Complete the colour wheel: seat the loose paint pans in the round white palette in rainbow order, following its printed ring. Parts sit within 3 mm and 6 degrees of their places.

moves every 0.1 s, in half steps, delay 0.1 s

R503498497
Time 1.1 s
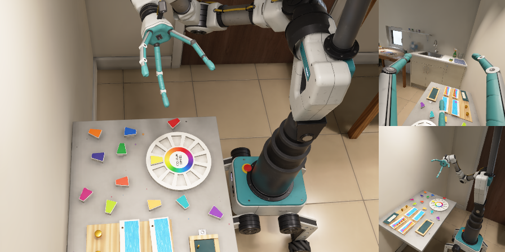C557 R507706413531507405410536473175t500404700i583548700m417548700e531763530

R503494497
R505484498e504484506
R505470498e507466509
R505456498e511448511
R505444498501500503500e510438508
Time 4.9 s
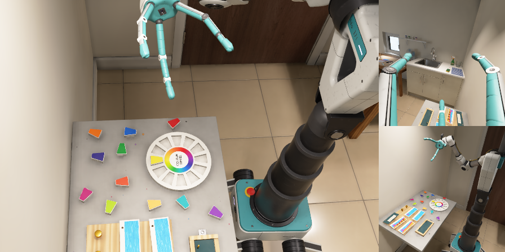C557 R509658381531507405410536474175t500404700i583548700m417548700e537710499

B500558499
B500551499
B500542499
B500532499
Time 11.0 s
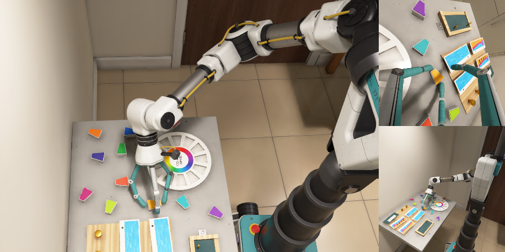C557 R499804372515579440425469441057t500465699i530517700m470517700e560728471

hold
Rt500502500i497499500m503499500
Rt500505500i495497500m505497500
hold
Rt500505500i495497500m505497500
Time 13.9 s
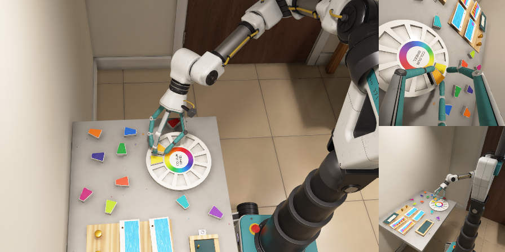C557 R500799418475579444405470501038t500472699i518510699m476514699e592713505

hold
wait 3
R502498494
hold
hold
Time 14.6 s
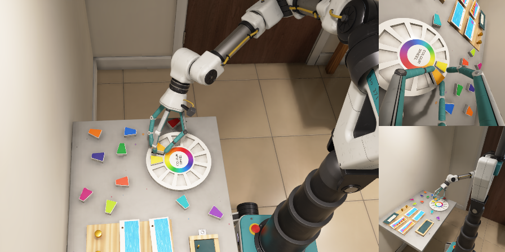C557 R499799418475579444404471502038t500472699i518510699m476514699e592713505

hold
R503498499
R503502499502498501500
R503506499
R503510499
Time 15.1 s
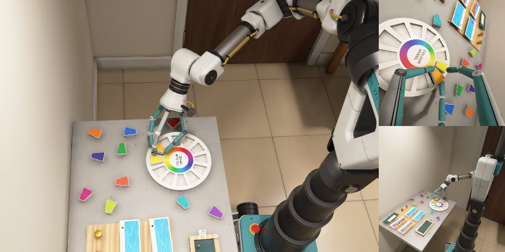C557 R499800418475579444404470501038t500472699i518510699m476514699e592713505

R503510499
R503512499
R503510499
hold
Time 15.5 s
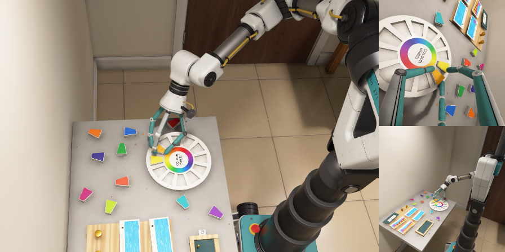C557 R500802418475579444404470501038t500472699i518510699m476514699e592714504

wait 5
R501496498
hold
hold
Rt500503500m502497500
Rt500501500m500499500
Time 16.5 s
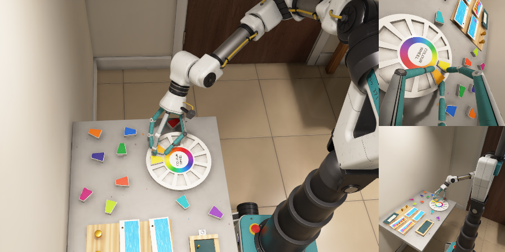C557 R499803418475579444404470501038t500472699i518510699m476514699e592714504

R501496498t500499500i501501500m499500500
Rt500498500i502501500m499501500
Rt500498500i503501500m498501500
Rt500497500i503502500
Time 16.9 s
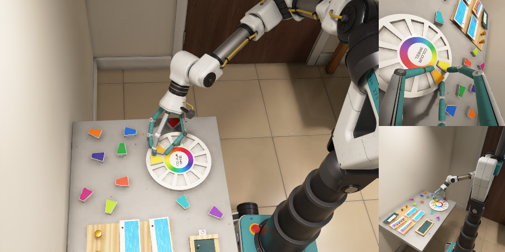C557 R499802418475579444405470501042t500470700i519511699m475515700e592714504

Rt500494500i509505501m496502500
Rt500496500i509505501
Rt500499500
Ri503502500
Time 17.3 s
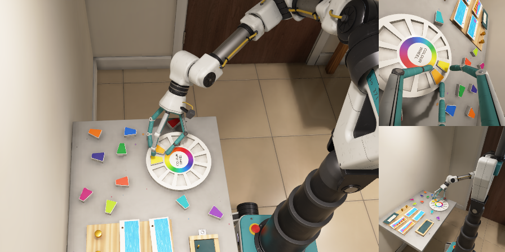C557 R499802418475579444405470501054t500465700i528516700m471517700e592714504

R503492499
R503478499m499500500
R493464497502498501500
R475456492504494502500
R441456485507488505500
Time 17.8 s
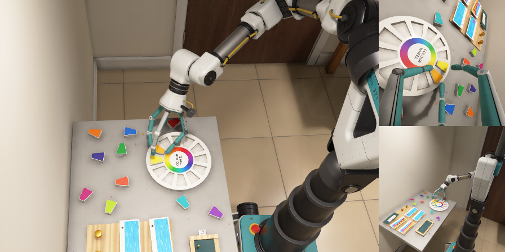C557 R499800419475579444405470501056t500466700i530517700m470517700e592713505

R397462477512480507500
R361476475512474507500
R340488473509468504500
R340500473502466501500
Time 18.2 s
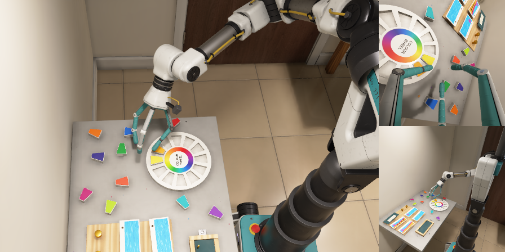C557 R485794416478581446406467490056t500466700i530517700m470517700e580716498

R355508475494468498500
R377516478490470494500
R405526483490476494500
R434532488493484497500
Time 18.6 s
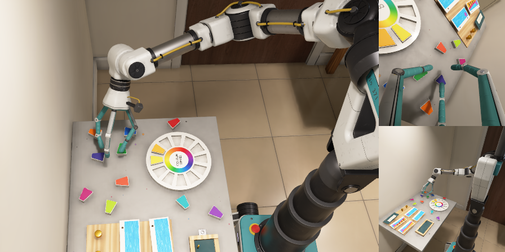C557 R460796412489580441409468473056t500466700i530517700m470517700e555718479

R464526492496492498500
hold
hold
hold
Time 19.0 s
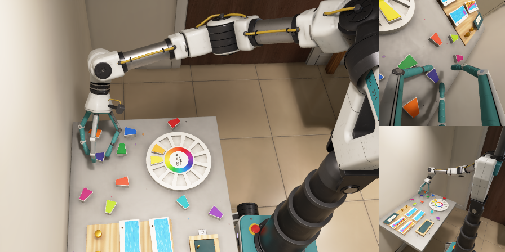C557 R452800410496578437411469467056t500466700i530517700m470517700e543716464

hold
hold
R503498499
R502506501
R502520501
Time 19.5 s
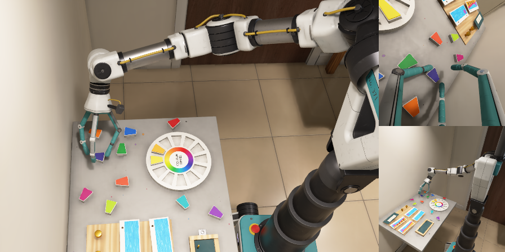C557 R452800410496578438411469467056t500466700i530517700m470517700e543716464

R502526501499498502500
R503522499
R503512499
hold
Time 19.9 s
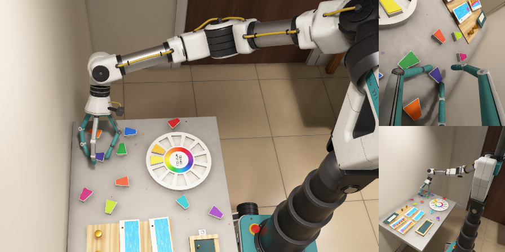C557 R451805411496578437411468467056t500466700i530517700m470517700e542717462

hold
hold
Rt500505500i496497500m505497500
hold
Rt500505500i496497500m505497500
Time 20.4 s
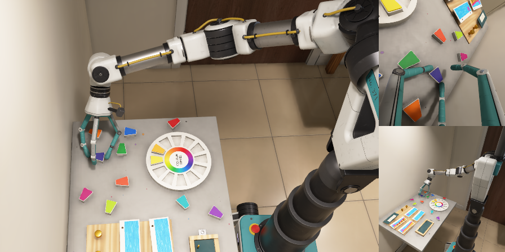C557 R451805411496578437411468467051t500469700i528516700m473516700e542717461

Rt500505500i495498500m504497500
Rt500503499i496498499m504497499
Rt500504499i496498499m506496498
R503482499t500505499i496497499m508495498
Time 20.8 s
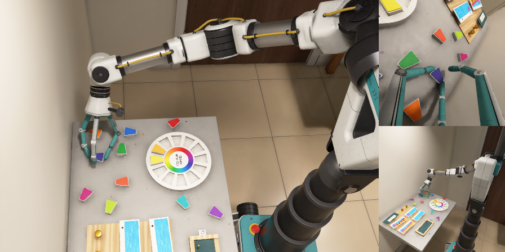C557 R451805411496578437411468467043t500472699i522513699m476515700e542717461

R503456499m506495498
R504446500m505494499e506484533
R504458500
hold
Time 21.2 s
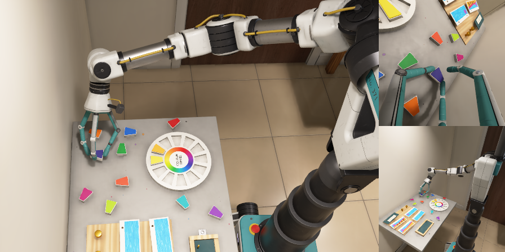C557 R452799411495578438411468467039t500472700i519511698m477516700e543716464

Rt500505499m504493499
hold
hold
R512484498500502500500
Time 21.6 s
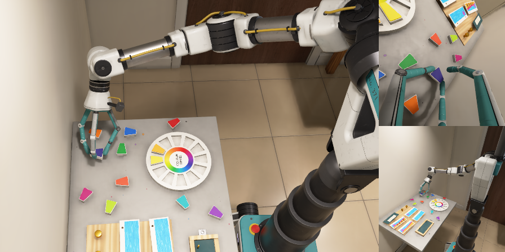C557 R452798411496578437411468467039t500472700i519511698m477515700e544715466

R523472497502504501500
R554468494506508502500
R587470493507512505500
R624476488508518506500
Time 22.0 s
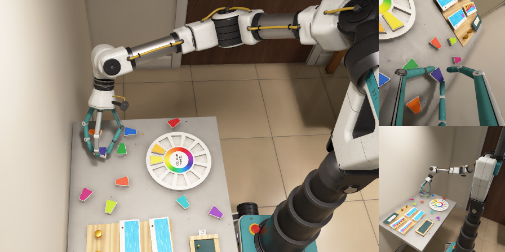C557 R456795410493579439410468469039t500472700i519511698m477515700e548716472

R651478484508522506500
R669482479507524505500
R676486477503522503500
R679492476499522502500
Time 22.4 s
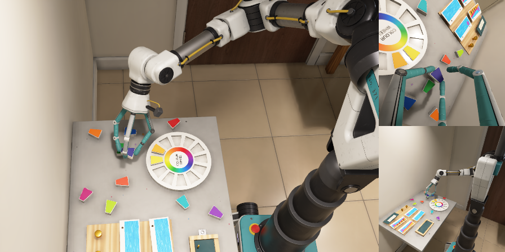C557 R483792409482582446408467480039t500472700i519511698m477515700e574717495

R676498477496522500500m504493498
R675506479493520497500
R673512480489518495500
R660518484488516493500
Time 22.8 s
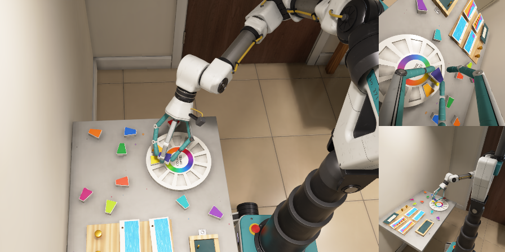C557 R508793406476581447406466491039t500472700i519511698m476515700e590715503

R644524486488514493500
R607528488490512494500e565480520
R570532492
R535526493
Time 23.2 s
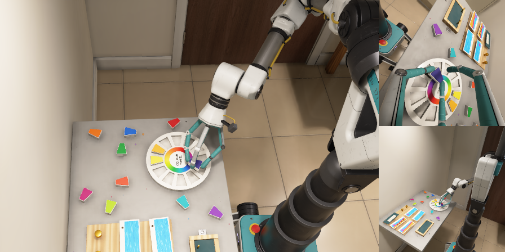C557 R530797404474579444405470501039t500472700i519510698m476515700e606711508

hold
hold
hold
R503498499
hold
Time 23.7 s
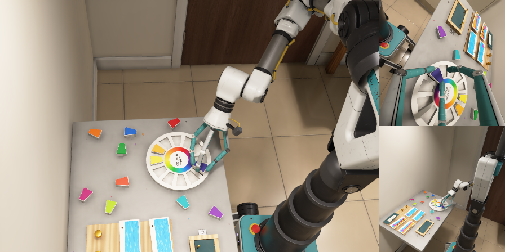C557 R533800404474578443405470502039t500472700i519510698m476515700e609712508

hold
R500500500499496502500
R500504500498494504500
R500508500
R503510499
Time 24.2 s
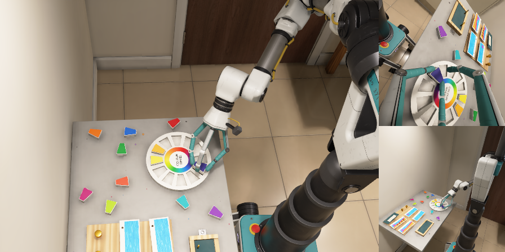C557 R533800404475578442405469500039t500472700i519510698m476515700e608711509

R503510499
hold
hold
hold
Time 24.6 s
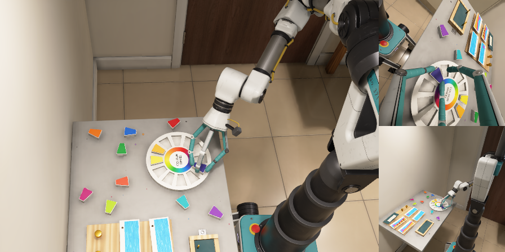C557 R533802404475577442405469500039t500472700i519510698m476515700e608712508

hold
Rt500503499m503496499
Rt500501500m501499500
Rt500499500i501500500m499500500
Rt500498500i502501500m499501500
Rt500498500m498501500
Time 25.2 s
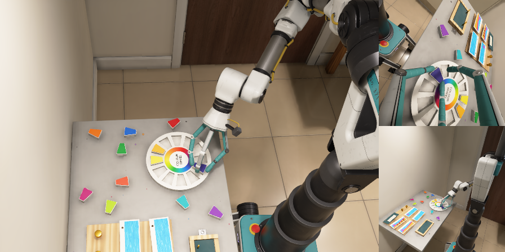C557 R533802404475577442405469500041t500471700i520510698m475515700e608712508

Rt500498500i503502500m498501500
Rt500495500i508505501m495502500
Rt500496500i508505501
hold
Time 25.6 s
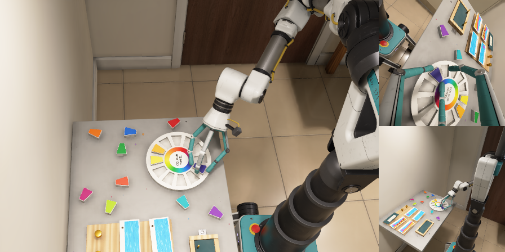C557 R533802404475577442405469500052t500467700i526514699m471517700e608712508

hold
R501494498i501501500m500500499
R501484498
R499472497
R495466496503504499500
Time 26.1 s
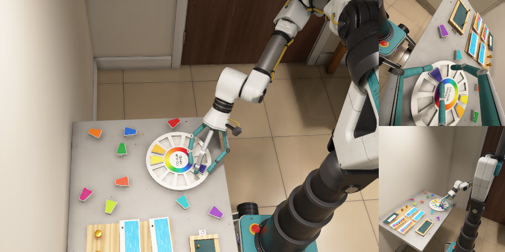C557 R533802404475577442405469500056t500466700i530517699m470518699e608712508

R482466491503510497500
R454472481507526494500
R422476470512542492500
R388482456515562491500
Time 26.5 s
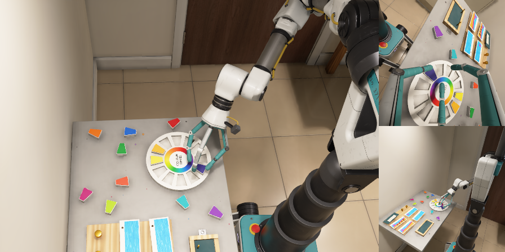C557 R530797403473579445405470504056t500466700i530517699m470518699e608713508

R363484450515576491500
R350488445513586495500
R346490443512590498500e427630310
R344494442508590501500e416604299
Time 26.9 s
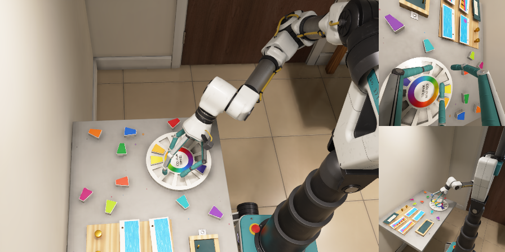C557 R508795397460584464411474538056t500465700i530517699m470518699e601736487

R342496442507590503500e407574295
R342500442504590506500e401546293
R343504440503588510500e396518295
R343510440503588514500e393492302
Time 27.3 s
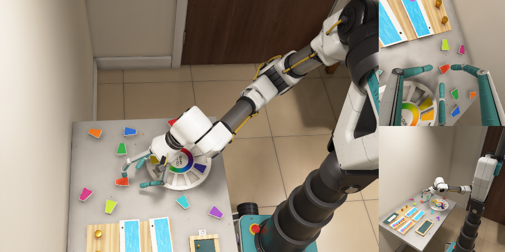C557 R480795390448585492442472576056t500465700i530517699m470518699e586751453

R348512444502582516500e392468315
R365516449501572518500e400450338
R389520459501558518500e415444370
R427524472500540515500
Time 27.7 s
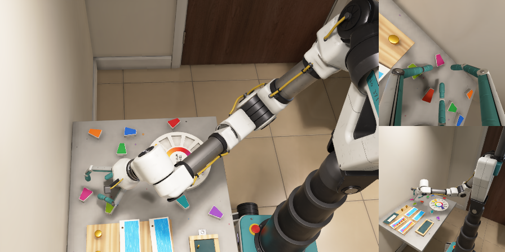C557 R454797383445581519486469594056t500465700i530517699m470518699e568747421

R459524485500522511500
R483518495
hold
hold
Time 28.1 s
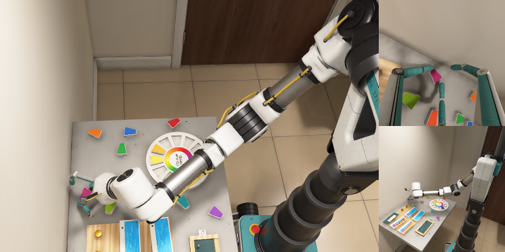C557 R444801380444578529505468595056t500465700i530517699m470518699e560741409

hold
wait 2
R503502503
R502506505
R502514505
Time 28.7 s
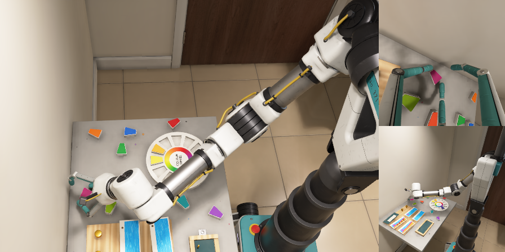C557 R444801380444578529505468595056t500465700i530517699m470518699e560741409

R503520503
R503520499
R503514497t500503500i498499500m502499500
Rt500505500i496498500m506496500
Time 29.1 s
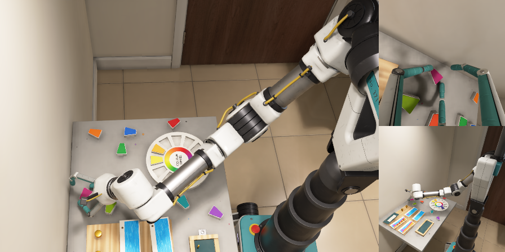C557 R444804381444578529505468595056t500465700i530517699m470518699e561742410

Rt500505500i496498500m503498500
R501498498t500505500i496498500m503498500
Rt500505500i496498500m503498500
Rt500501500i499500500m500499500
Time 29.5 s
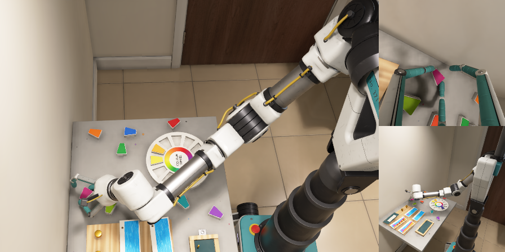C557 R444805381444578529505468595045t500472700i525514699m474515699e561742409

Rt500503499i496498499m505496499
hold
R503492499t500505499i496497499m506496499
R503470499
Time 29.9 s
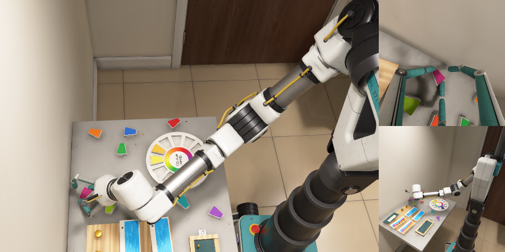C557 R444805381444578529505468595042t500472699i521513699m475515699e561741409

R503448499m505495499
R503452499m504494499
R503470499
hold
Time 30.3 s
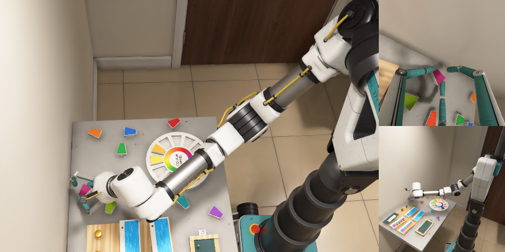C557 R444799381444578529505469595039t500473699i519511698m476516699e561742410

hold
hold
R508484501500502500500
R518474508
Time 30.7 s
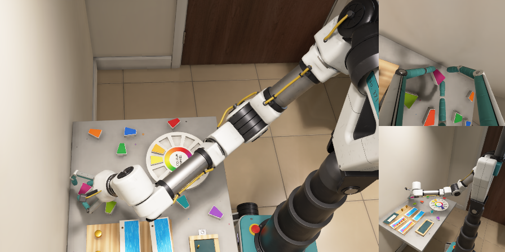C557 R444798381444578529505468595039t500473699i519511698m476516700e561742410

R545468521496506500500e529522529
R574472537494510500500e553538545
R607476555491514501500e580550557
R634480568489518500500e605556560
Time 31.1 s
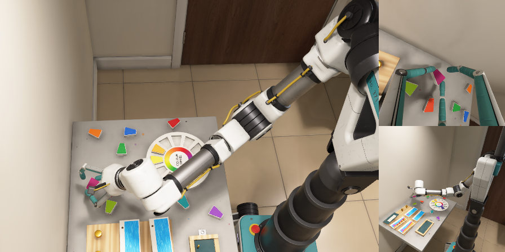C557 R452794385445578528508471595039t500473699i519511698m476516700e565745414

R651482575489522500500e618554559
R656486579492524499500e622546555
R657492580496526498500e622536550
R656498577501526498500e622528546
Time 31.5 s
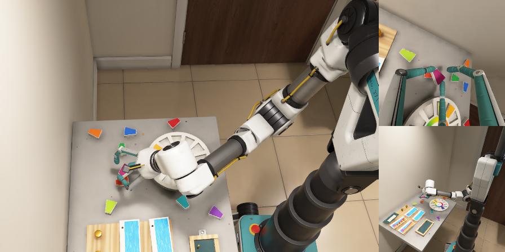C557 R477792397448580529519477595039t500473699i519511698m476516700e584754424

R657504576503528497500e623520542
R657508576508528497500e627514533
R655512575510528497500e642506507
R652516573513528499500e655498480
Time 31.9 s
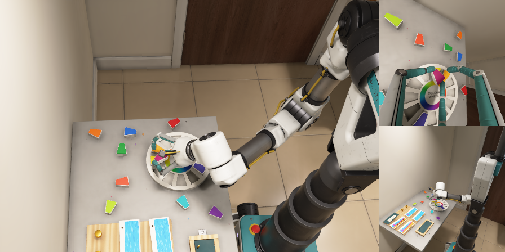C557 R503793411454580538533476591039t500473699i519511698m476516700e605758432

R638520565513526499500e642492476
R616524554513522499500e622486477
R580528537511516500500e590486476
R549530522507510499500e559488479
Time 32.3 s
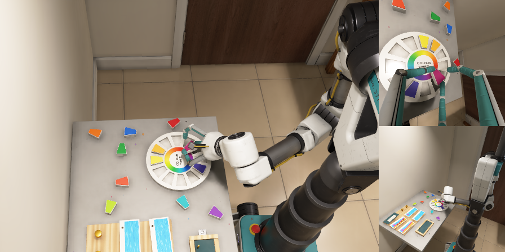C557 R526796422461578549545470584039t500473699i519511698m476516700e629758429

R524522510504506500500
hold
hold
hold
